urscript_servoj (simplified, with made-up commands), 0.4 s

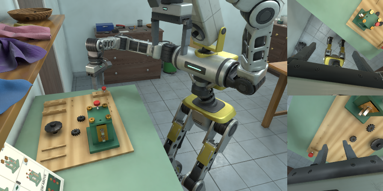R joints 99 65 -84 100 -84 102 97, 432 -339 1007, 1 0 -100, 88 47 1, 46. L joints 160 4 -139 58 -17 109 -147, 392 94 1305, 0 0 -100, 0 -100 0, 110. Torso joints 373. Base. Camera 830 507 1486, -54 -66 -51, -77 64 0
right: servoj([1.7246, 1.1412, -1.4738, 1.7427, -1.4686, 1.7879, 1.7010])
right: rq_move(149)
left: servoj([2.8003, 0.0785, -2.4332, 1.0124, -0.2929, 1.8987, -2.5740])
left: rq_move(0)
set_torso([0.373])
set_base([0.000, 0.000, 0.0000])

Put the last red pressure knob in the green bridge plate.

right: servoj([1.6402, 1.4644, -1.4762, 1.8323, -1.5218, 1.7267, 1.3391])
left: servoj([2.8011, 0.0783, -2.4332, 1.0132, -0.2934, 1.8982, -2.5739])
